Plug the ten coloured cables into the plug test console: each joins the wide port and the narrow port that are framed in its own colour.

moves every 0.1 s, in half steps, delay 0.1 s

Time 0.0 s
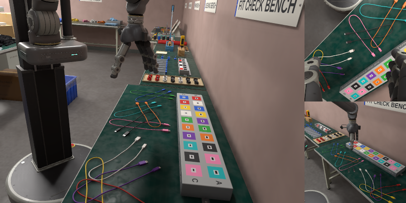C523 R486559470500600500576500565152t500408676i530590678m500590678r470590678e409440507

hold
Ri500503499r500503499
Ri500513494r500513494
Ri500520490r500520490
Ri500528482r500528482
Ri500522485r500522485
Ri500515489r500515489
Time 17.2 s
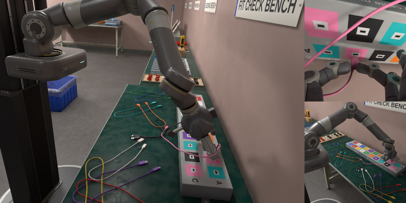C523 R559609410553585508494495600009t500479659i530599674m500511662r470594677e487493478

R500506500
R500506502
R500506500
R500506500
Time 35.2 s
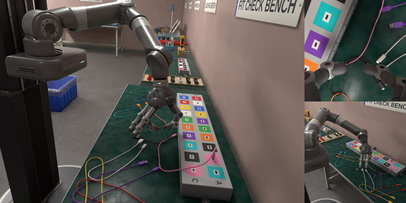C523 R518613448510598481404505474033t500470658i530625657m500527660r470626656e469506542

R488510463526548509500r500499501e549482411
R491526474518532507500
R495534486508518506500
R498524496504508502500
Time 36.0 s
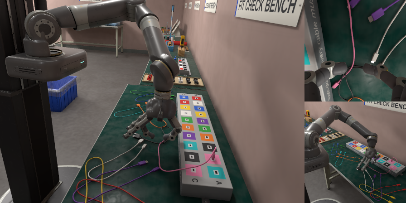C523 R515619440500600500401500513032t500471658i530625657m500527660r470625657e481503520

R500514500
R500526498
R500532498
R500532498498498502500
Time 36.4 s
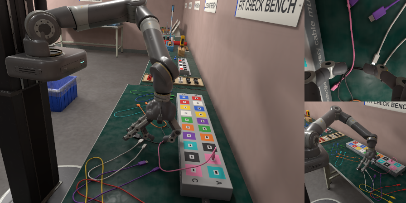C523 R515622440500600500401500513032t500471658i530625657m500527660r470625657e482504520

R500526500
R498522502500500500500
R498516500
R500510498
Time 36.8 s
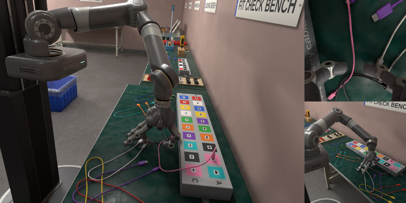C523 R514628440499600500401499512032t500471658i530625657m500527660r470625657e483508519

R500506500
hold
hold
Rt500504500m500496500
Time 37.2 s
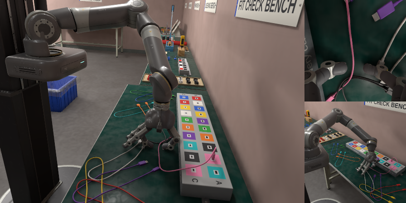C523 R514629440500600500401500512032t500471658i530625657m500527660r470625657e483509519

Rt500505500m500495500
Rm500495500
Rt500504500m500495500
Rm500495500
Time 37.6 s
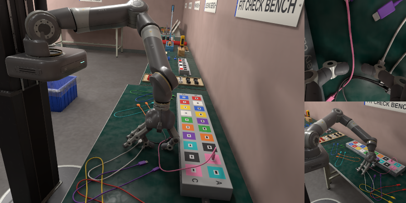C523 R514629440500600500401500512023t500475658i530625657m500522660r470625657e483509519

Rt500503500m500495500
Rt500503500m500495500
Rt500504500m500495500
Rt500504500m500495500
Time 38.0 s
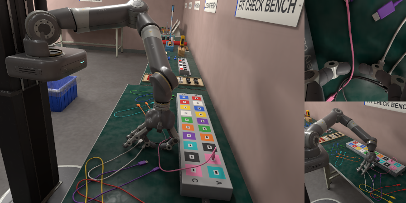C523 R514629440499600500401499512015t500478658i530625657m500516660r470625657e483509519

Rt500504500m500495500
Rt500505500m500495500
Rt500505499m500495500
Rt500505499m500495500
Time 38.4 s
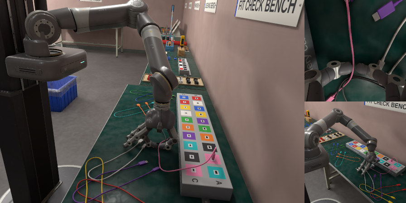C523 R514629440499600500401499512005t500483659i530625657m500511660r470625657e483509519

Rt500505499m500495500
Rt500505500m500495500
Rt500505499m500495499
Rt500502498m500497498
Rt500504497i500498501m500493496r500498501
Rt500506496i500494505m500491494r500494505
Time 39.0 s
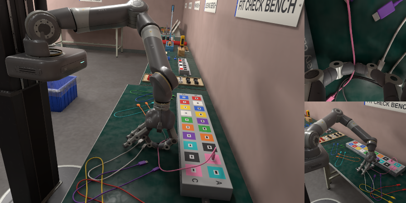C523 R514629440499600500401499512000t500486659i530625657m500507661r470625657e483509519

R500500498t500507495i500493506m500488493r500492506
R499496488t500509494i500492506m500485491r500492506
R499492476i500492506r500492506
R498490466t500509495i500492506r500492505
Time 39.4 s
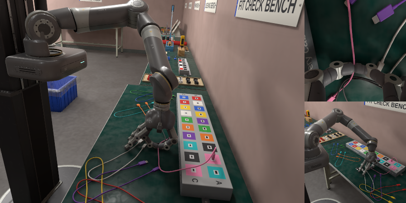C523 R514629438499600500401499512000t500487658i530616664m500505660r470616664e484509518

R498488460i500492505r500492505e511504475
R497484450i500492505r500492505
R499482442i500492505r500492505
R499480434i500492505r500492505
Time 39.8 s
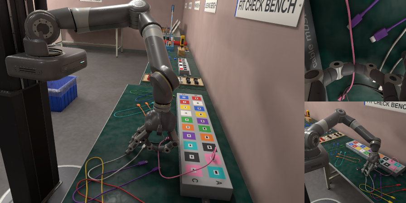C523 R514625427499600500401499512000t500487658i530606670m500505660r470606670e487509509

R498476428i500492505r500492504
R496472420i500494503r500491504
R494468418e511498441
R486464427500508498500i500498501e507494450
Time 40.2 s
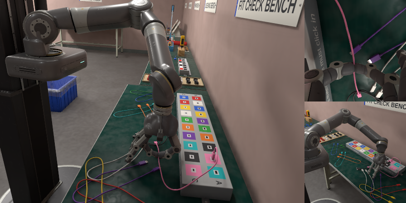C523 R513620412499600500401499512000t500487658i530598675m500505660r470597675e489508499

R477462441500518498500i500497501
R471474476498538500500
R464490510498558500500
R468500534500566500500i500499500
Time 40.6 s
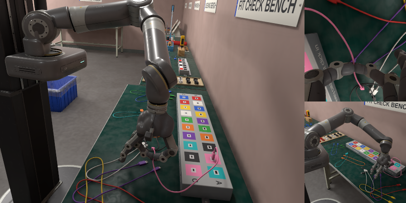C523 R508614403500600500406500534000t500487658i530595676m500505660r470595676e490505491

R468506540500568500500
R468512544500568502500e492492536
R470516546500566502500e492496536
R472518546500564500500e492496530
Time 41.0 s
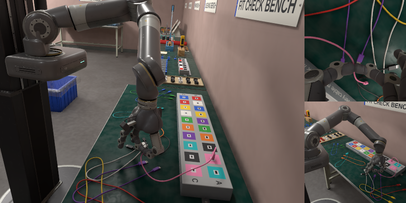C523 R500616413500600500441500581000t500487658i530594676m500505660r470595676e488501500

R472520542500562500500
R474524537500556502500
R478526535500550502500
R481526527500542500500
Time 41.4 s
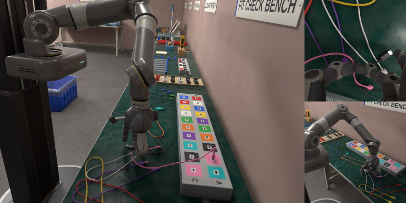C523 R495621421500600499477500597000t500487658i530594676m500505660r470595676e486500504

R485526523500534500500
R489528517500520500500
R493528510500508500500r500499501
R496526506
